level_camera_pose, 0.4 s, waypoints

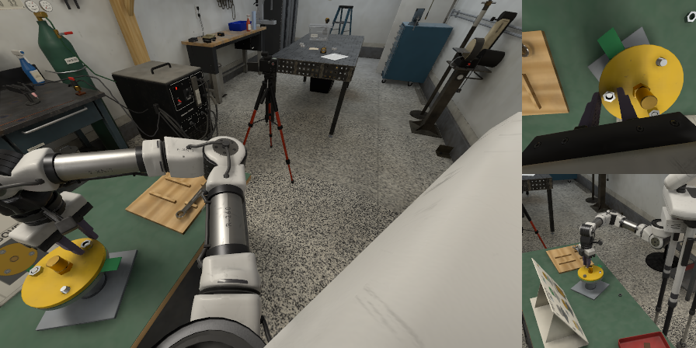R -422 439 229, 0 100 0, -23 0 -97, 29. Base. Camera 574, 0 68 73, 100 0 0
R394610307500600500477500403029 B500500500

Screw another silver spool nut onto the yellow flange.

R394610307500600500482500402016
